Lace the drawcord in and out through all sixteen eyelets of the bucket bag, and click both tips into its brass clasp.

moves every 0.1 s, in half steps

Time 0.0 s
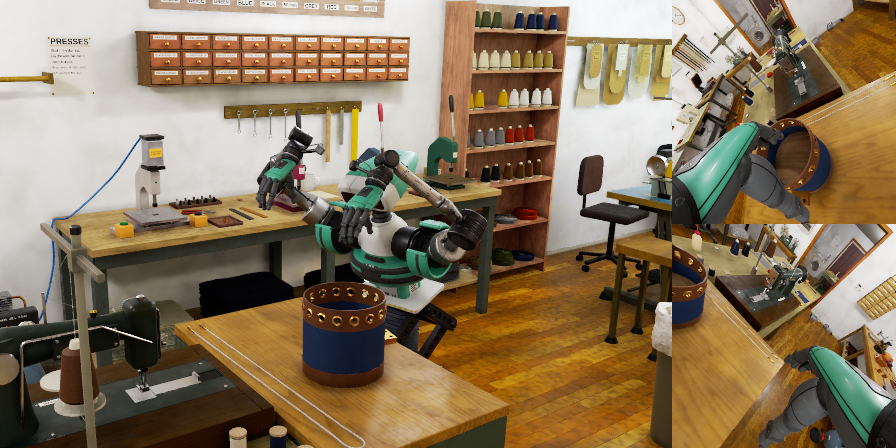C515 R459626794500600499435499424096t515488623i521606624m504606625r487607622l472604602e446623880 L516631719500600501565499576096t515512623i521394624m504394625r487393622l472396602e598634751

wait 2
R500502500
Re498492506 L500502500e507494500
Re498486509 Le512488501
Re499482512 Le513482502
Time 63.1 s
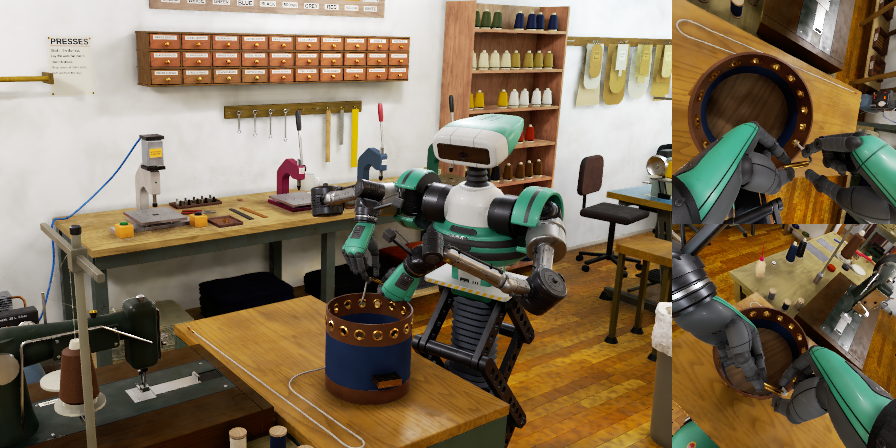C515 R526648689533594509436529429008t515531625i515563626m506544574r490540566l478539559e495621779 L533653682478531592544418538000t515462624i516444626m506455563r490457556l478458551e630651669

R503506502 L500500500
hold
hold
Rt500504500i500495500
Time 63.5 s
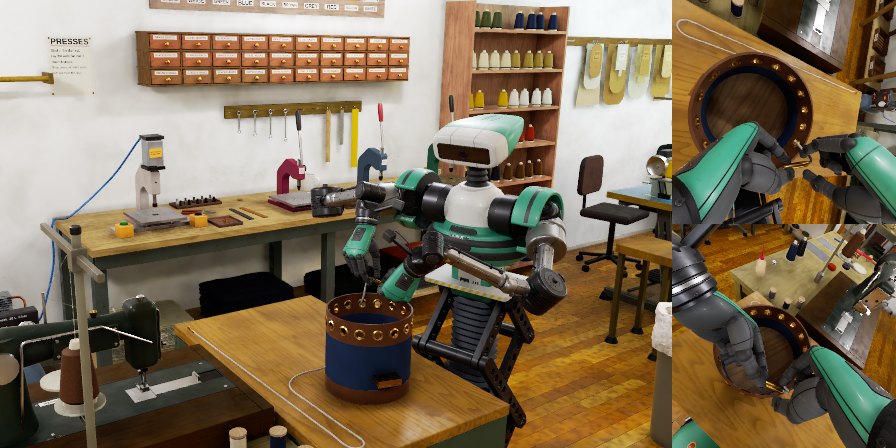C515 R526650689533594509436529429008t515531625i515563626m506544574r490540566l478539559e495622779 L533653682478531592544418538000t515462624i516444626m506455563r490457556l478458551e630651669

Rt500506500i501493500
Rt500506500i501493500
Rt500506500i501493500
Rt500501499i500496499
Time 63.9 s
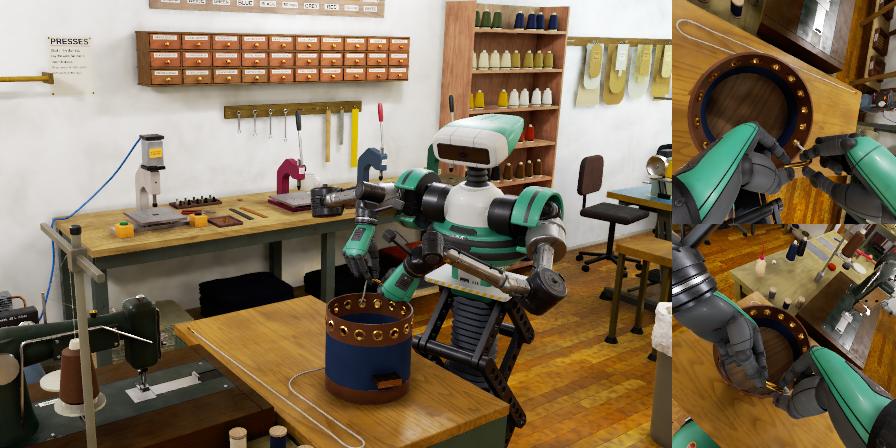C515 R526650689533594509436529429000t515536625i516557627m506544574r490540566l478539559e495622779 L533653682478531592544418538000t515462624i516444626m506455563r490457556l478458551e630651669

Rt501505498i501493497m500500499r500500499
Rt501510496i502489495m500500497r500500497l501500498
Rt501512496i502489496
Rm500500497r500500497l501500497
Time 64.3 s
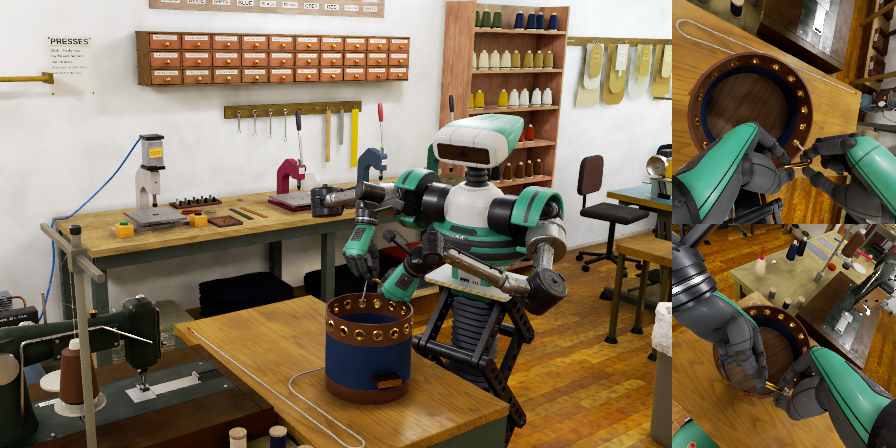C515 R526650689533594509436529429000t515536624i516556626m506544571r490540564l479539557e495622779 L533653682478531592544418538000t515462624i516444626m506455563r490457556l478458551e630651669

Rt501510497m500500497r500500497
Rm500500497r500500497l500500498
Rm500500497r500500497l500500498
hold
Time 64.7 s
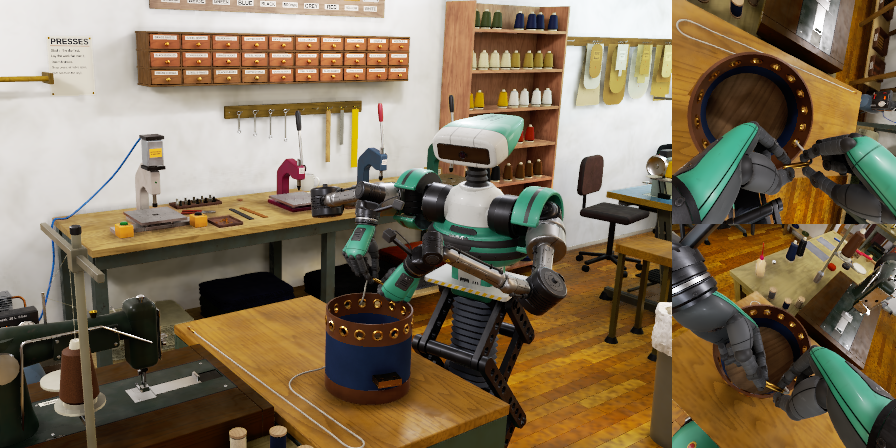C515 R526650689533594509436529429000t515536624i516555626m506544568r490540560l479540555e495622779 L533653682478531592544418538000t515463624i516444626m506455563r490457556l478458551e630651669

Rm500500497r500501497l500501498 Lt501490497i502510496
Lt501497499i501504499
Rm500500497r500501498l500501498 Lt500501500i500499500
Lt500501500i500499500
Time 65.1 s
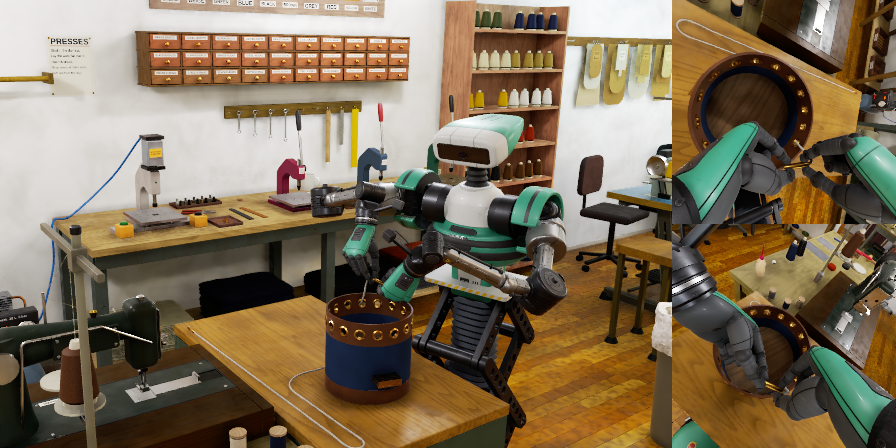C515 R526650689533594509436529429000t515536624i516555626m506544565r490541558l479541553e495622779 L533653682478531592544418538000t515464625i516443626m506455563r490457556l478458551e630651669

Rm500501497r499501498l500501498 Lt500502500i499498500
Lt500502500i499498500
Lt500505500i499494500m500500502r500501501l500501501
Rr500502499 Lt500505500r500501502
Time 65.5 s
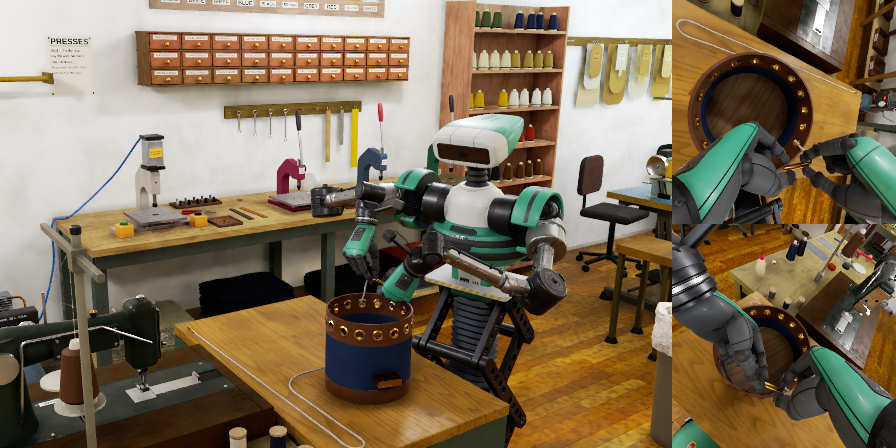C515 R526650689533594509436529429000t515536624i516555626m506545563r490541556l478542551e495622779 L533653682478531592544418538006t515468625i515440626m506455564r490457556l478459551e630651669

Lm500501507r500502506l500501504
Lt500501500m500501504r500501504l500501504
Lm500501507r500502507l501501506
Lm500500505
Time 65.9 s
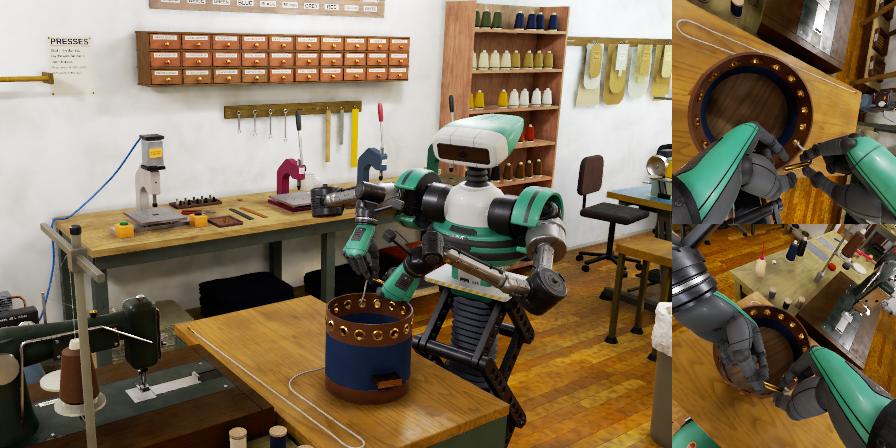C515 R526650689533594509436529429000t515536624i516555626m506545563r490543556l478542551e495622779 L533653682478531592544418538009t515470625i515436626m506457570r490459563l478460556e630651669

Lm500500505r500501504l501501504
Lr500500502l500500502
L501498498
L504494488l500500501
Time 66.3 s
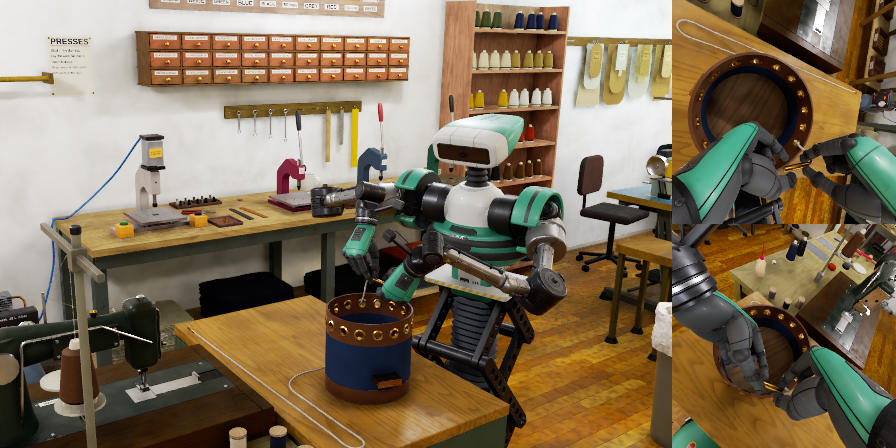C515 R526650689533594509436529429000t515536624i516555626m506545563r490543556l478542551e495622779 L533653681478531592544418538009t515470625i515436626m506456574r490460566l479461559e630651669

L505490476
L507490470
R501500498500496500500 L509488474503498500500
R499502494501484498500 L516488492510492500500
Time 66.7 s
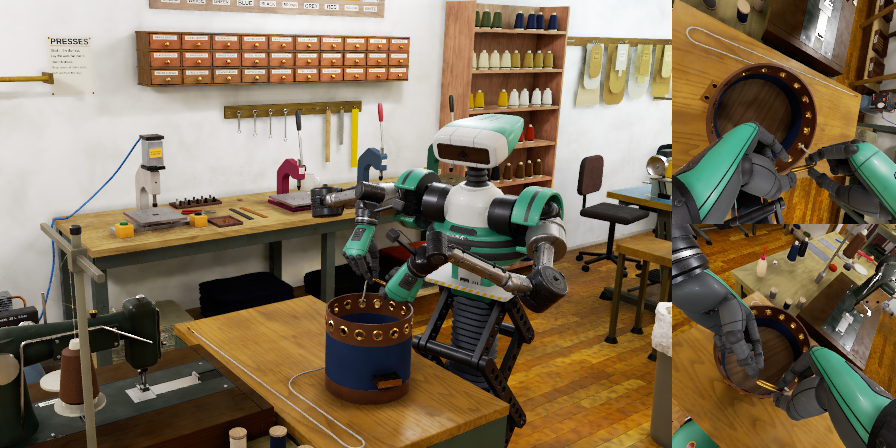C515 R526650689533594510438529427000t515536624i516555626m506545563r490543556l478542551e495622779 L535651676477529593543418537009t515470625i515436626m506456574r490460566l479461560e630649668

R498504489502470497500 L522488514517484500500
R499508484501458496500 L528490526524480501500
R499512482501452496500e506506485 L531490531529478502500
R497516480502448494500e508508483 L532492534532476501500
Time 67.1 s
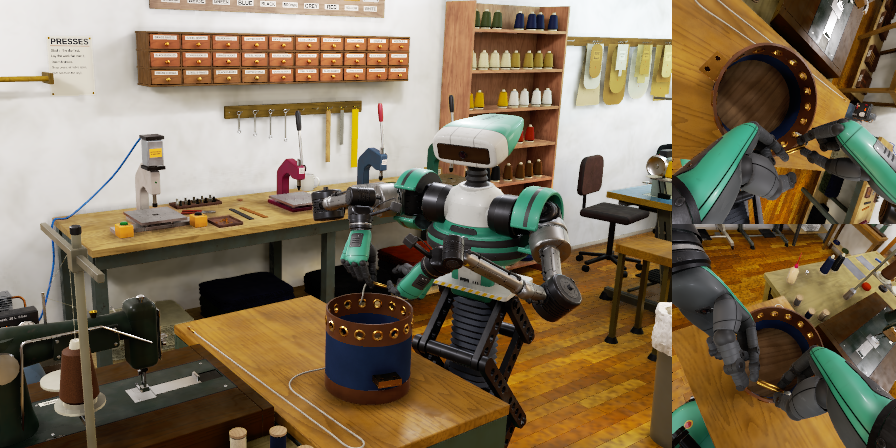C515 R525652686531593522464532412000t515536624i516555626m506545563r490543556l478542551e496623776 L540648682462513592539412528009t515470625i515436626m506456574r490460566l479461560e640655669

R497514480500448493500 L529494535533474500500
R499516482500448493500 L527500533533474500500
R498514483499448494500 L526504532533476503500
R499516484498448493500 L521512531532476504500
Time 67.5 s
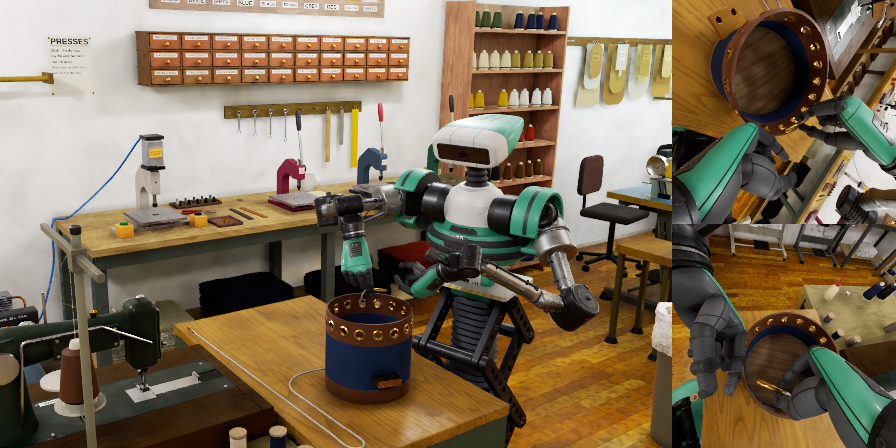C515 R525655682525591533502534406000t515536624i516555626m506545563r490543556l478542551e499626770 L545648689445491583535407513009t515470625i515436626m506456574r490460566l479461560e653663673

R501514486498448493500 L515516529532474504500
R501514488496448492500 L508522526532474504500
R501516488496448492500 L503528522534474505500
R502518491495448494500 L495536519532474507500
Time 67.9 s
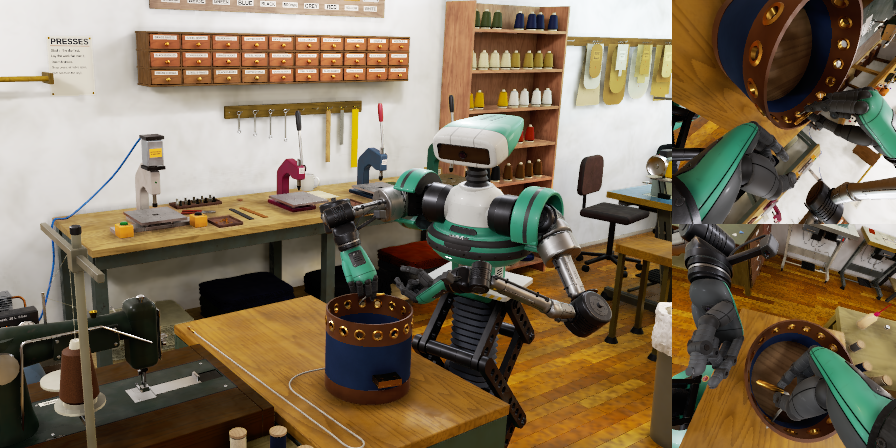C515 R525658680518591539534531411000t515536624i516555626m506545563r490543556l478542551e503628763 L546651693432474569537407500009t515470625i515436626m506456574r490460566l479461560e665670681

R503516492495446494500 L489540514531474509500
R503516492493448492500 L483544512533472510500
R505516494492448491500 L480546513534472511500
R505516496490448493500 L477548510534470511500
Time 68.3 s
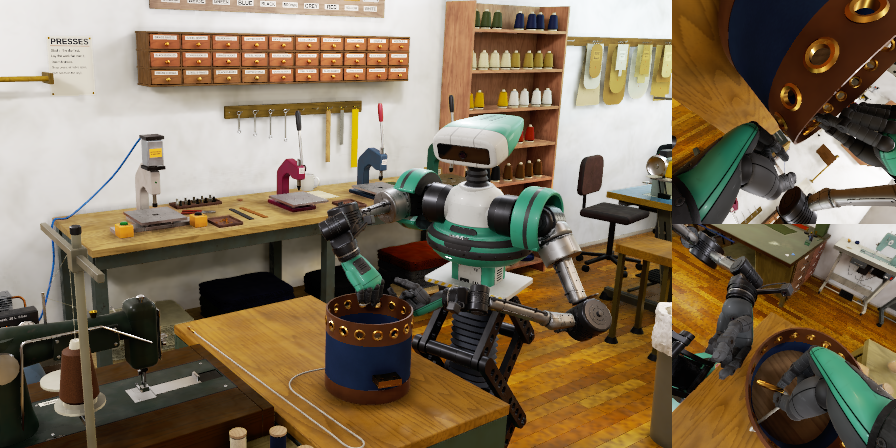C515 R525662678507592539571523433000t515536624i516555626m506545563r490543556l478542551e509629756 L542661695423452542546412485009t515470625i515436626m506456574r490460566l479461560e670679692

R506516499490448493500 L476550509533468510500
R504516501490450493500 L477548510531468509500
R504516501490454493500 L477544510531470509500
R504512501494464495500 L481534508525476507500
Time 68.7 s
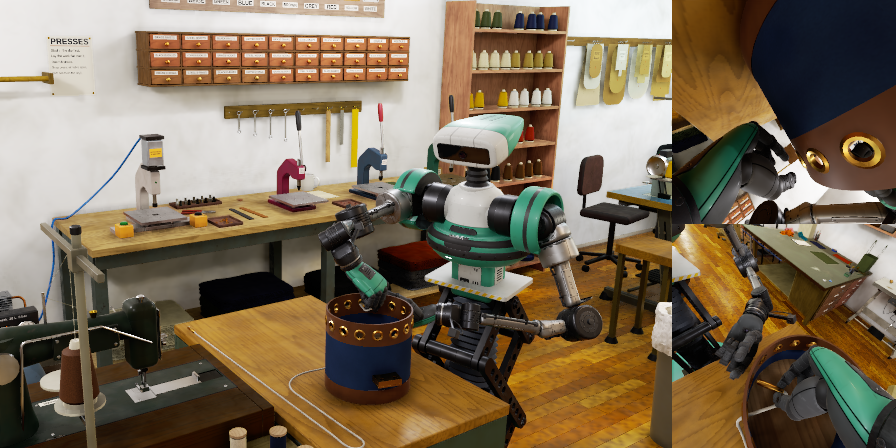C515 R526666678499594533591515461000t515536624i516555626m506545563r490543556l478542551e516630750 L537670696420441511556420477009t515470625i515436626m506456574r490460566l479461560e670687706

R504508501495476496500 L488522506516484505500
R503502500498488499500 L494510501
R500500500 L498504499503496500500
R500498500499500502500 L500500500
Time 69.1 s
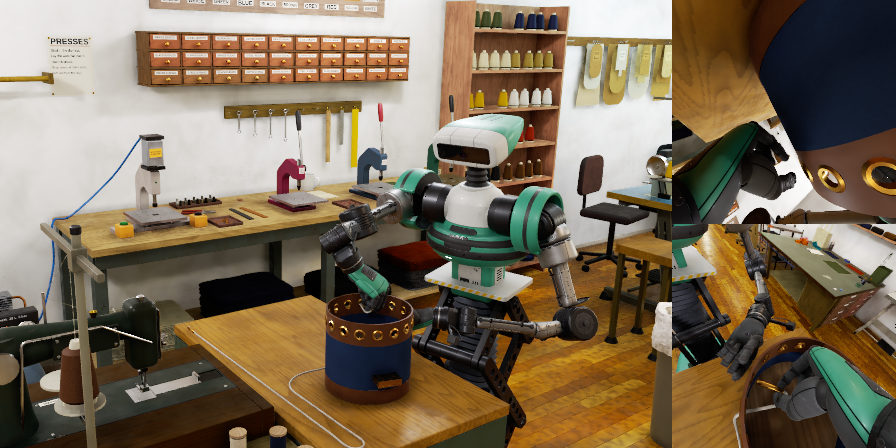C515 R526667678497595532594514468000t515536624i516555626m506545563r490543556l478542551e518629747 L536672696421439504558422476009t515470625i515436626m506456574r490460566l479461560e669689711

L502500501500500500500
R500500500500500500500
hold
L500498500
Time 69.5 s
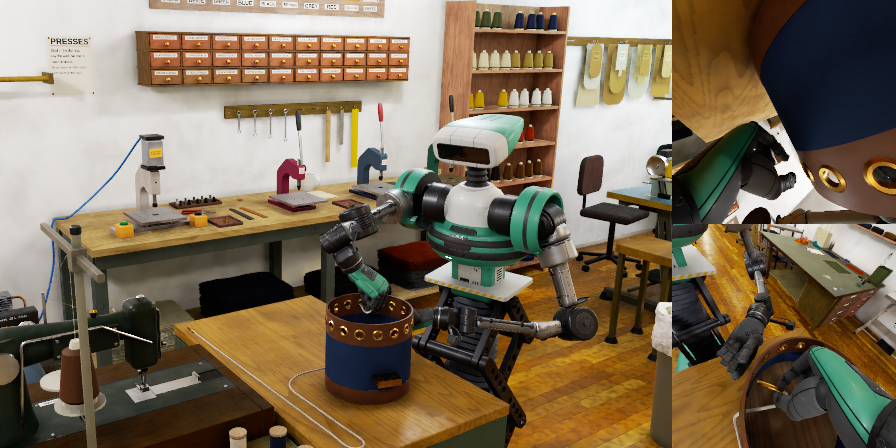C515 R526667678497595532594514468000t515536624i516555626m506545563r490543556l478542551e518629748 L536672696421439504558422476009t515470625i515436626m506456574r490460566l479461560e669689711

hold
R500498503e494494505
R501500508499504502500 L498498499498500499500
R505500516497510500500 L495496496497498500500
